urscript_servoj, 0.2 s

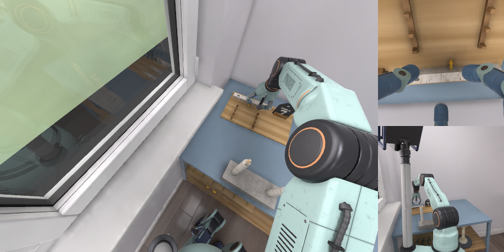R joints -37 48 54 -8 52 -43, 568 430 111, 24 16 -96, 11 97 20, 55, tips 0 -36 147, 31 18 146, -31 18 146. Torso joints 184. Base. Head 54 60. Camera 16 264 656, 29 40 -87, 81 -59 0
servoj([-0.6398, 0.8435, 0.9478, -0.1446, 0.9091, -0.7446])
rq_move(156)
set_thumb([0.000, -0.036, 0.147])
set_index([0.031, 0.018, 0.146])
set_middle([-0.031, 0.018, 0.146])
set_torso([0.184])
set_base([0.000, 0.000, 0.0000])
set_head([0.9431, 1.0503])

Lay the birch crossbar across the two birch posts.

servoj([-0.6769, 0.9307, 0.8638, -0.2463, 0.8322, -0.6892])
rq_move(155)
set_thumb([0.000, -0.036, 0.146])
set_base([0.000, 0.000, 0.0001])
